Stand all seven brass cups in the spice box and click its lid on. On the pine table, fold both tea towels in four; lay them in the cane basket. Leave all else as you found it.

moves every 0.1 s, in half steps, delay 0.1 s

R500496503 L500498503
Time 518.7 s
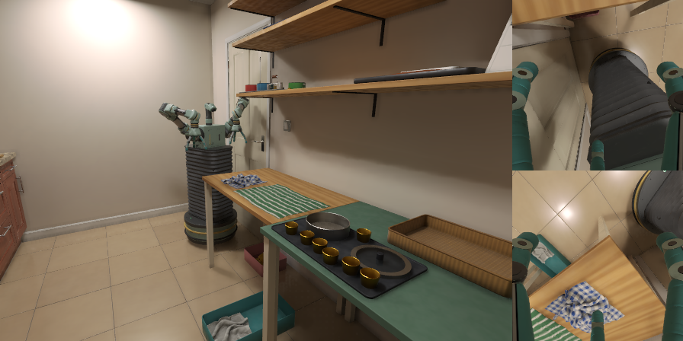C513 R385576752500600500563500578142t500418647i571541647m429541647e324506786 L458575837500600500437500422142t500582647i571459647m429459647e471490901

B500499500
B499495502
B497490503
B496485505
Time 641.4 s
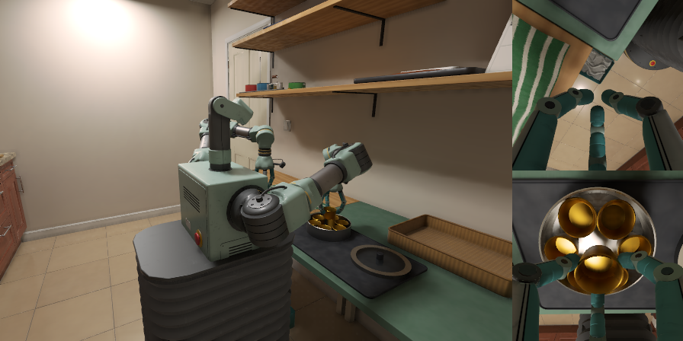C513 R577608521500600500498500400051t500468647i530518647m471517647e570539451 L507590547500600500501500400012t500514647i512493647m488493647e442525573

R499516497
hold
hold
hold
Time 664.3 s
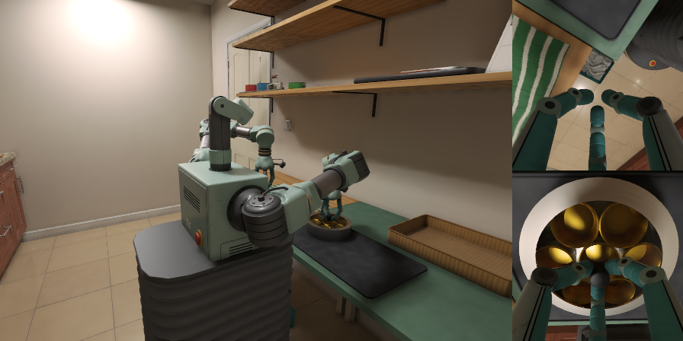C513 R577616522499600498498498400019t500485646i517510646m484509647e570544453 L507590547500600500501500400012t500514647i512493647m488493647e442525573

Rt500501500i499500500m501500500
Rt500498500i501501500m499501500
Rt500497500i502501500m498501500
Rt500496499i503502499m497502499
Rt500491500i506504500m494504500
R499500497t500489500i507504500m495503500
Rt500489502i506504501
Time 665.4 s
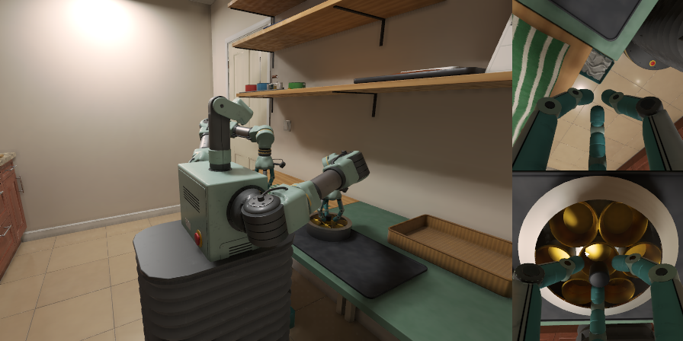C513 R577616522499600498498498400038t500473646i524514646m478513646e570544453 L507590547500600500501500400012t500514647i512493647m488493647e442525573

Rt500515495i482489492m518489491
Rt500515494i482490491m517490490
Rt500494503i506504504m492505503
Rt500489505i508505504m490507504
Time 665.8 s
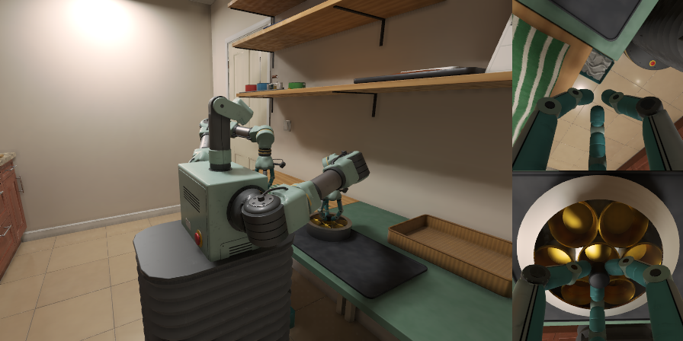C513 R577617521499600497498497400019t500483642i516509643m485508643e570545453 L507590547500600500501500400012t500514647i512493647m488493647e442525573

Rt500488505i509506505m489508505
Rm495503502
Ri505503502m499500500
Rt500495501
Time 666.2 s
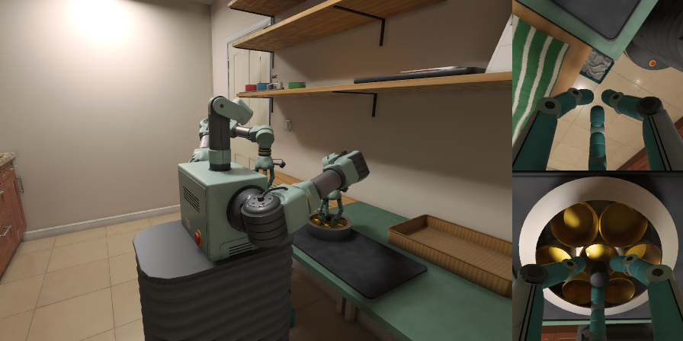C513 R577616522499600498498498400037t500474647i522513647m476514647e570544453 L507590547500600500501500400012t500514647i512493647m488493647e442525573

R499496497t500490501i509505501m497501499
R500484496t500489501i509506501m497502500
R500468496i509506500
R498448495t500499500i501501499m499501500
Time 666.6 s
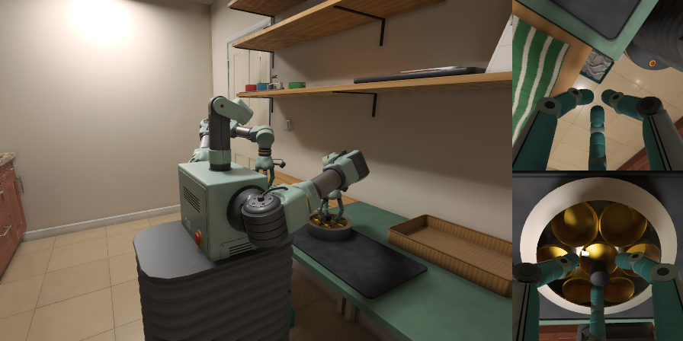C513 R577614522499600498498498400051t500464648i530518648m474515647e569543453 L507590548500600500501500400012t500514647i512493647m488493647e442525573

R498432490t500504499i497498499
R498422484502502501500t500505499i495497499
R500428463500510500500t500504499
R504444439501520498500
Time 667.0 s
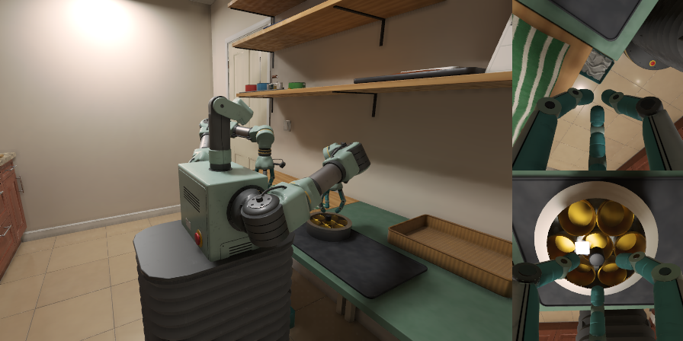C513 R577602520499600498496498400047t500468647i527516647m473515647e569535450 L507590547500600500501500400012t500514647i512493647m488493647e442525573

R505462415501530498500
R506472403503534499500
R505476398502534501500
R505476398502534501500
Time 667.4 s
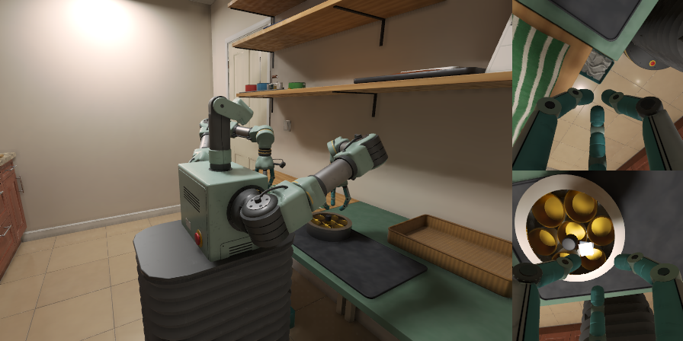C513 R578597504500600499478499402046t500469646i526516647m473515647e576529434 L507590547500600500501500400012t500514647i512493647m488493647e442525573

R505476398500534500500
R505478398500536500500
R505478398500536500500
R504478396500534500500
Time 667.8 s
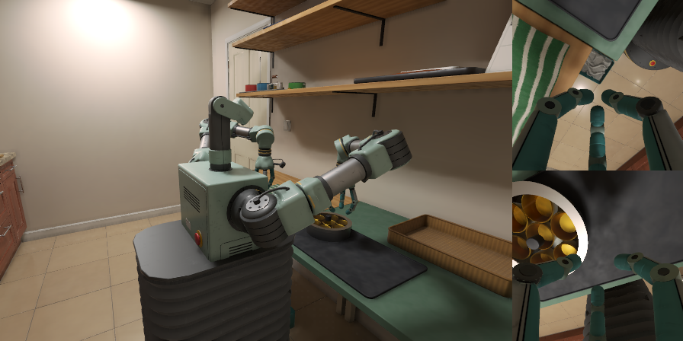C513 R579593487500600500458500409046t500469646i526516647m473515647e581525417 L507590547500600500501500400012t500514647i512493647m488493647e442525573

R504480396500534500500
R504484396500536500500
R502488397500536500500
R502490397500536500500
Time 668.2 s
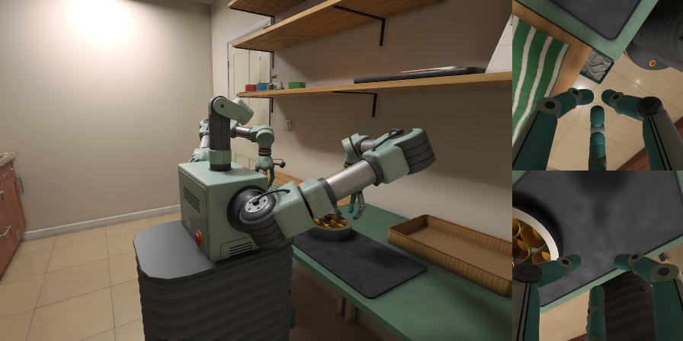C513 R580590469500600501439501420046t500469646i526516647m473515647e583523399 L507590547500600500501500400012t500514647i512493647m488493647e442525573

R500492396500536500500
R500494396499538502500
R500494396497538501500
R500494396497538501500
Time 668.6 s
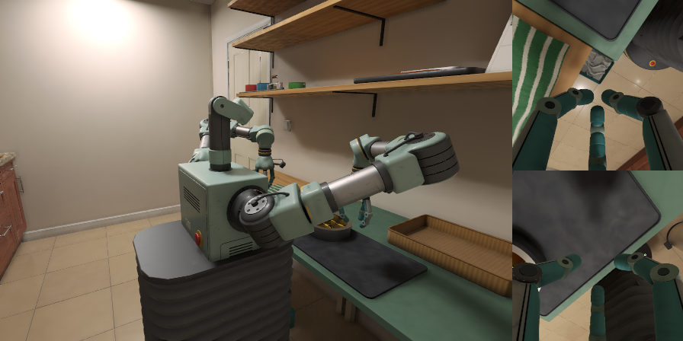C513 R580589452500600501423500436046t500469646i526516647m473515647e582524381 L507590547500600500501500400012t500514647i512493647m488493647e442525573

R500492396498536499500
R500494396500536500500
R499494402500536500500
R498494410500532500500
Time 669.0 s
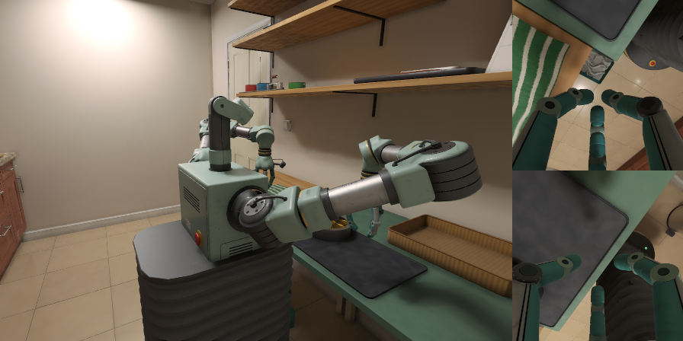C513 R580589434500600501411500455046t500469646i526516647m473515647e578527363 L507590547500600500501500400012t500514647i512493647m488493647e442525573

R500494422500528500500
R499494435499524502500
R500496448497520501500
R499496461498514499500
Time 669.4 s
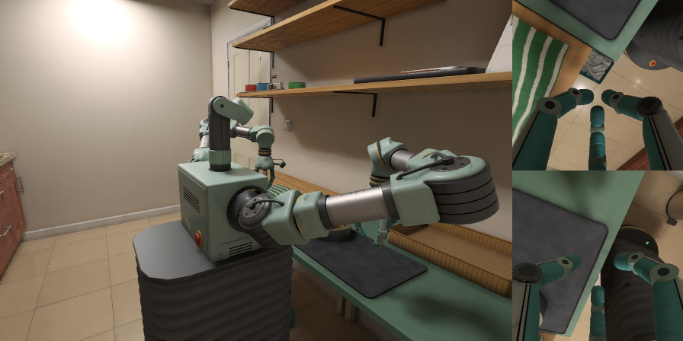C513 R581588422500600501405500469046t500469646i526516647m473515647e574531351 L507590547500600500501500400012t500514647i512493647m488493647e442525573

R497498475498508499500
R497498486500504500500
hold
hold
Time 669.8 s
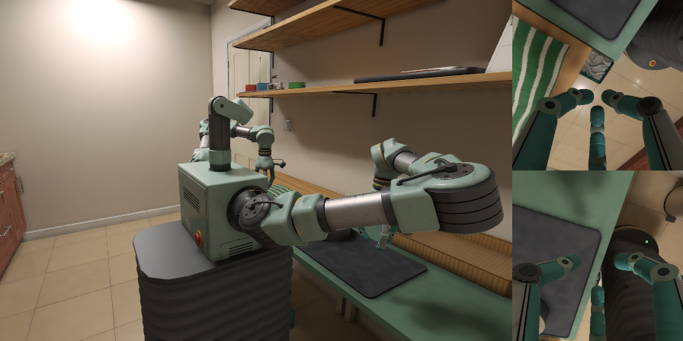C513 R580588418500600500404500473046t500469646i526516647m473515647e572532348 L507590547500600500501500400012t500514647i512493647m488493647e442525573

hold
hold
hold
R497496501
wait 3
E502498
R498498499 E517481
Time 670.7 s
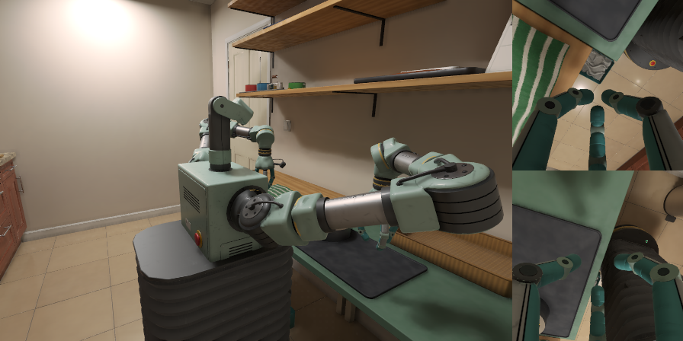C513 R580588419500600500404500473046t500469646i526516647m473515647e572532349 L507590547500600500501500400012t500514647i512493647m488493647e442525573

E544452
E575419
E597395
E602389
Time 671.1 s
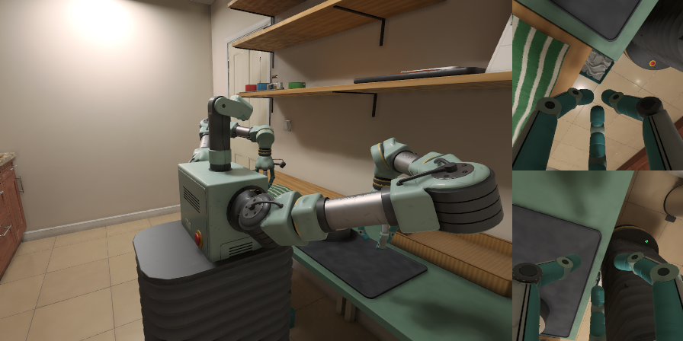C513 R580588419500600500404500473046t500469646i526516647m473515647e572532349 L507590547500600500501500400012t500514647i512493647m488493647e442525573

E588403
E559435
hold
hold
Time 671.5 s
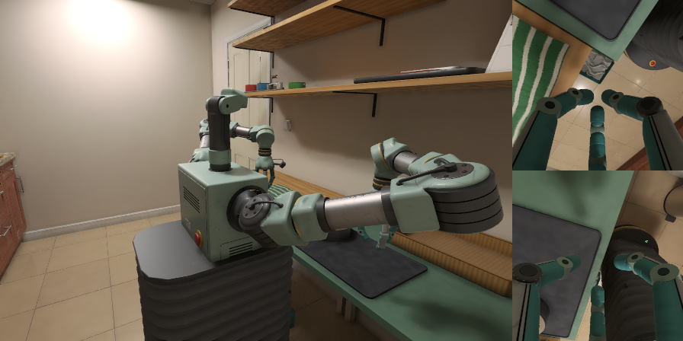C513 R580588419500600500404500473046t500469646i526516647m473515647e572532349 L507590547500600500501500400012t500514647i512493647m488493647e442525573

hold
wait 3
E500501
E492514
E476541
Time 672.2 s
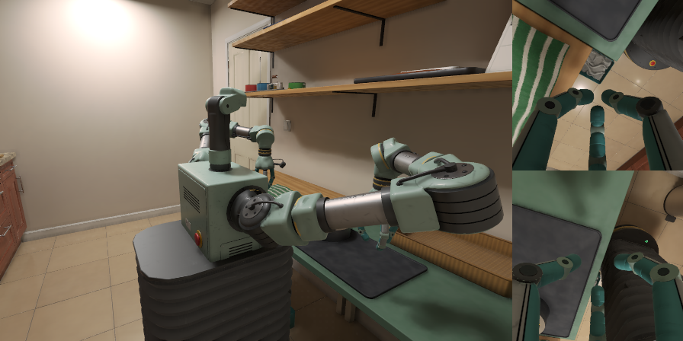C513 R580588419500600500404500473046t500469646i526516647m473515647e572532349 L507590547500600500501500400012t500514647i512493647m488493647e442525573

E455575
E437604
E428621
E429619
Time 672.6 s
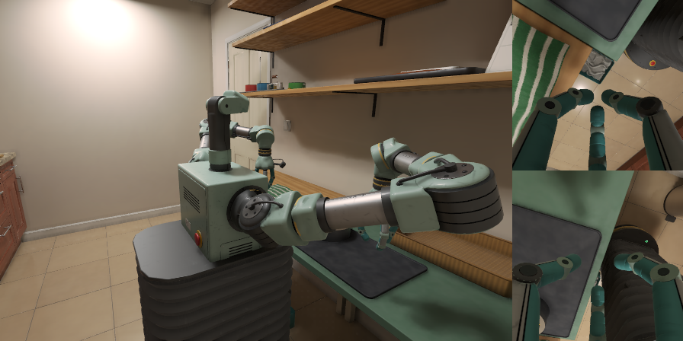C513 R580588419500600500404500473046t500469646i526516647m473515647e572532349 L507590547500600500501500400012t500514647i512493647m488493647e442525573

E440600
E461565
hold
hold
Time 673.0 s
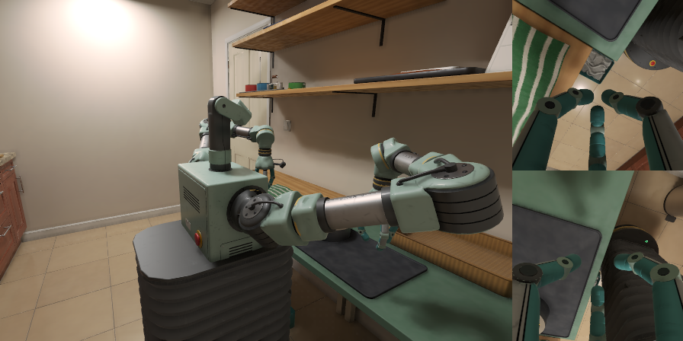C513 R580588419500600500404500473046t500469646i526516647m473515647e572532349 L507590547500600500501500400012t500514647i512493647m488493647e442525573

hold
hold
hold
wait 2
B497503500
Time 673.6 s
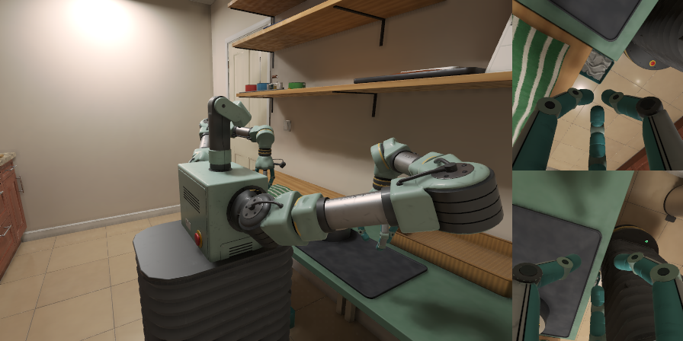C513 R580588419500600500404500473046t500469646i526516647m473515647e572532349 L507590547500600500501500400012t500514647i512493647m488493647e442525573

B491509500
B484517500
B477524500
B471531500
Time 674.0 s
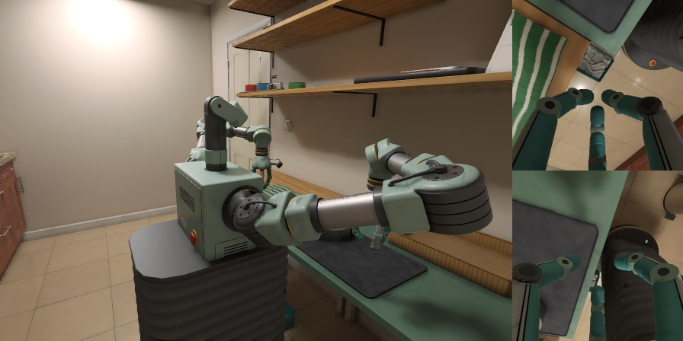C513 R573588421499600501404500473046t500469646i526516647m473515647e564531351 L499589549500600500501500400012t500514647i512493647m488493647e433525576

R494496503 B465537500
B460542501
B457546501
B455548500
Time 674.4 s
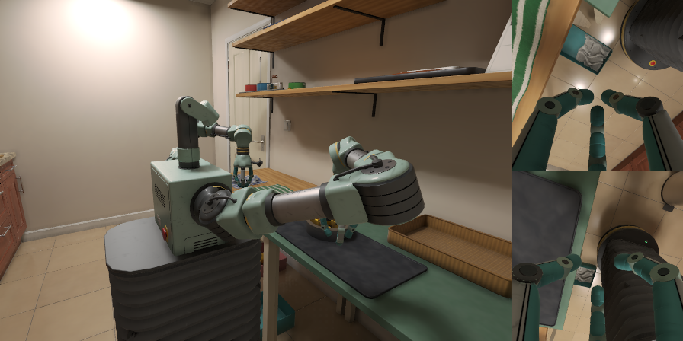C513 R552588427500600500404500472046t500469646i526516647m473515647e547532356 L479590556500600500501500400012t500514647i512493647m488493647e417525581

B453549500
B453549501
B454549501
B457546500
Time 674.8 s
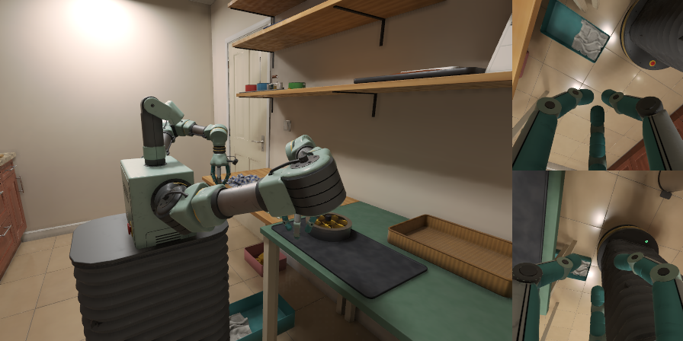C513 R521588437500600500404500472046t500469646i526516647m473515647e513532367 L447589565500600500501500400012t500514647i512493647m488493647e382525591

B460543500
B464538500
B469532500
B476525500
